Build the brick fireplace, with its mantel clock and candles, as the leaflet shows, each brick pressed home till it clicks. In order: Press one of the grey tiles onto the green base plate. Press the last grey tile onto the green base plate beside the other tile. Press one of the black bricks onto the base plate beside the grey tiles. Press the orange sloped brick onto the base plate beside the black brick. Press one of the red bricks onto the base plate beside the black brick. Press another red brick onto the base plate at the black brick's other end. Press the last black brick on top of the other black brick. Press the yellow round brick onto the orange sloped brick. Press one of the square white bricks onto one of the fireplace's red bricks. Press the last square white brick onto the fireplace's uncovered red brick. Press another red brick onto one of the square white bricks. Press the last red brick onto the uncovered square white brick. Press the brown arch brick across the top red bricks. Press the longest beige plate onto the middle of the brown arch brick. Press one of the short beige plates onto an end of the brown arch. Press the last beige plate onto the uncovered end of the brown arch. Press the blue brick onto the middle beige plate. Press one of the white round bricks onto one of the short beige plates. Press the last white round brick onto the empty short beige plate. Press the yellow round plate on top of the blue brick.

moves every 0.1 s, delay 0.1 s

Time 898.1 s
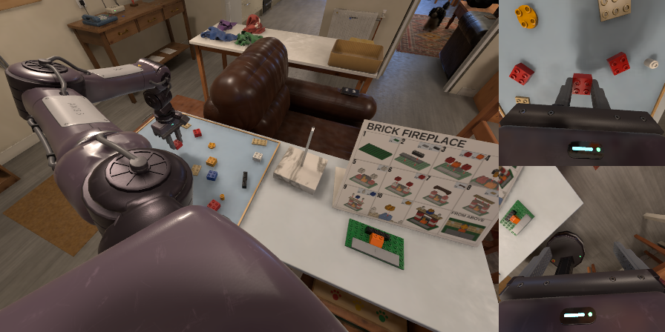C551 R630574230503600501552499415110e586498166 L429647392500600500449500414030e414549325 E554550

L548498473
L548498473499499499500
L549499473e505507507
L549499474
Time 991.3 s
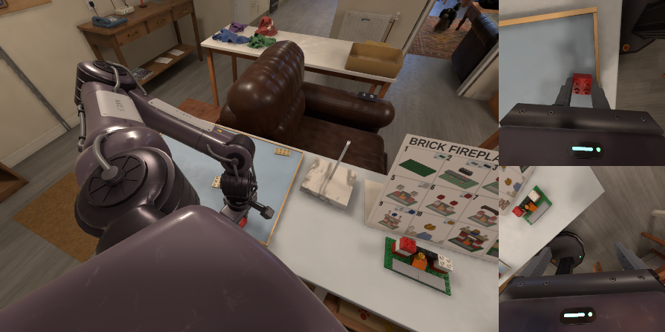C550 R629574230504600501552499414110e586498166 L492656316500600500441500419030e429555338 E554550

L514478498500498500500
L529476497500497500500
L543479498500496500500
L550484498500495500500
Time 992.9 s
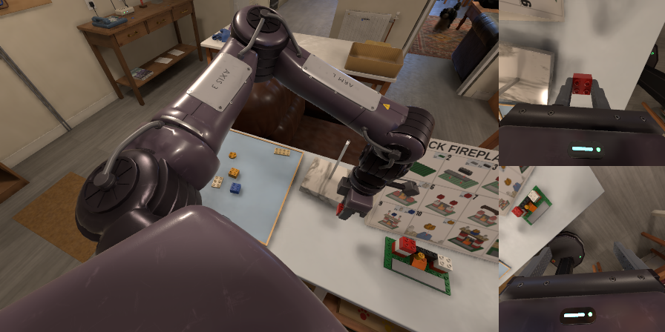C550 R629574230504600501552499414110e585498165 L567632315499600500463500407030e503536341 E554550

L550487499500496499500
L550488498500496499500
L548491498500495500500e539501460
L540496499500496500500e535501459
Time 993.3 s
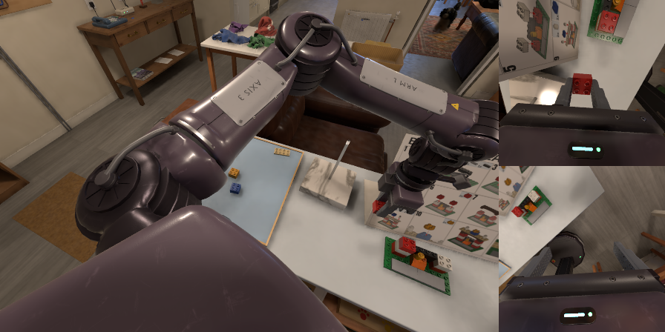C550 R629574230504600501552499414110e585498165 L590627314500600500470500405030e520535328 E554550

L532499499501497499500e527507465
L518503500e517510478
L505506501e508508490
L499504502
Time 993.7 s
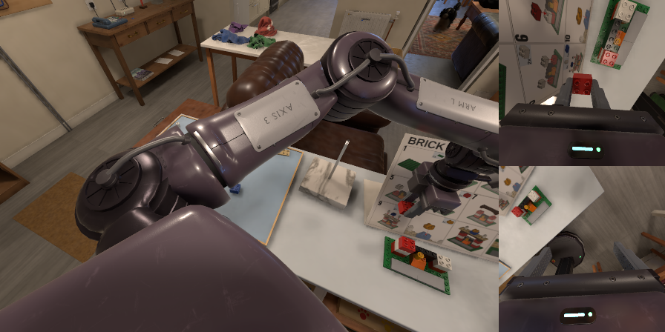C550 R629575230504600501552499414110e584498165 L604627314499600500475500403030e531537315 E554550

hold
hold
hold
hold
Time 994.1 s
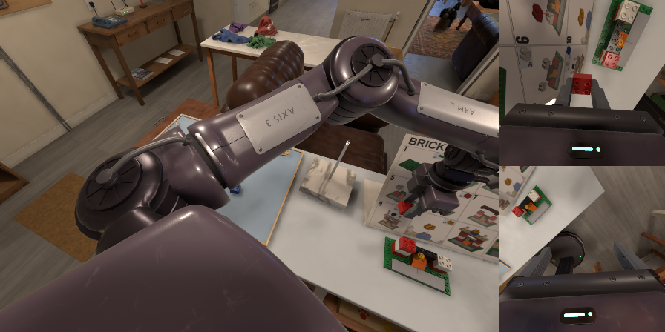C550 R629574230504600501552499414110e585498165 L605628314500600500475500403030e532538314 E554550

hold
hold
L496499501
L496499501
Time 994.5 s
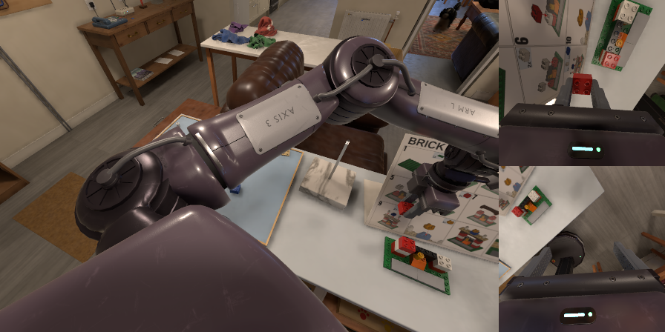C550 R629575230504600501552499414110e585498165 L605628314500600500474500403030e532538314 E554550

hold
hold
B500499498
B503495486
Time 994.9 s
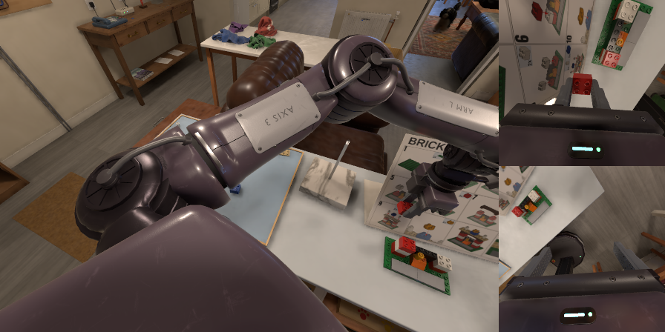C550 R629575230504600501552499414110e585498165 L605628314500600500474500403030e532538315 E554550

B507488468
B509481453
B510479448
B509481454
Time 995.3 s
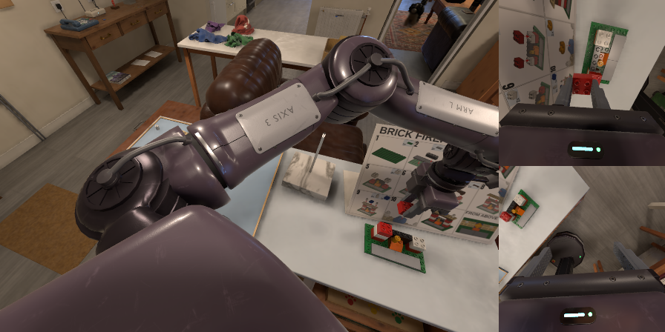C551 R629574229504600501552498414110e585498167 L605628314500600500475500403030e530538315 E554550

B507487468
hold
hold
hold
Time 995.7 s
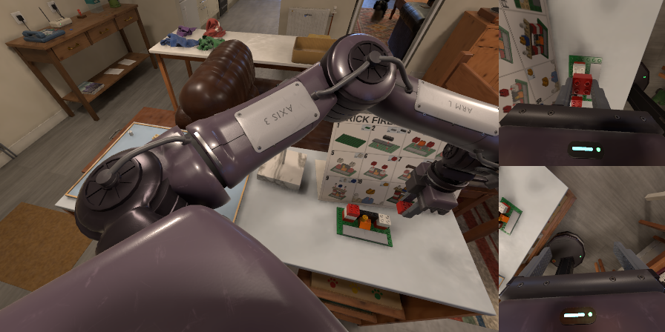C550 R628575230503600502552500414110e583498167 L603628315499600501474501403030e530537317 E554550

hold
hold
hold
hold
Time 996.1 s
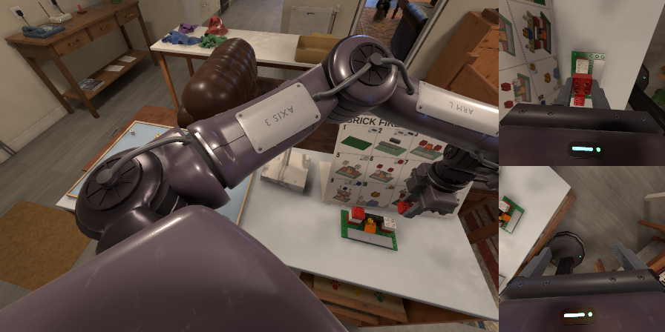C551 R629574229504600501552499414110e585498165 L605628314500600500475500403030e532538314 E554550

hold
hold
hold
L498511501
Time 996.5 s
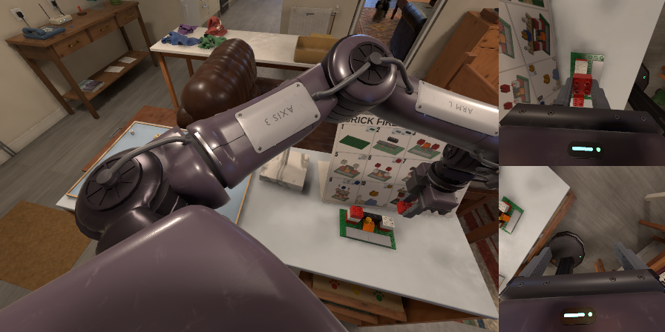C550 R629574230504600501552499414110e585498165 L604628314500600500474500403030e532538315 E554550

L498522500
L498525500500500499500
L498521502
L497515502
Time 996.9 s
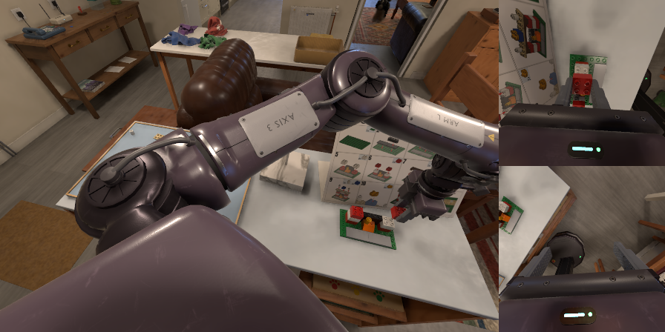C550 R629575230504600501552499414110e584499165 L604637315500600500475500403030e532542315 E554550

L496508501
L497502501
hold
hold
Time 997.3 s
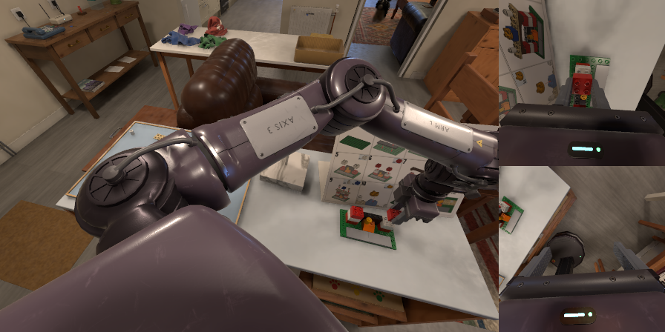C550 R629574230504600501552499414110e585498165 L604640315501600500475500403030e532545316 E554550

hold
hold
L498499500
L499499499
hold
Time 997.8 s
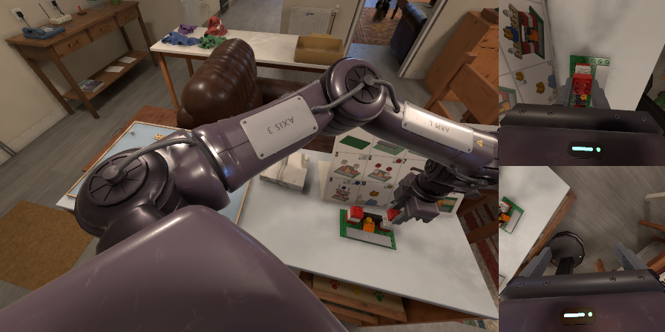C550 R629575230504600501552499414110e585498165 L604640315501600500475500403030e532545316 E554550

hold
hold
L497506500
L497512500
L497511500
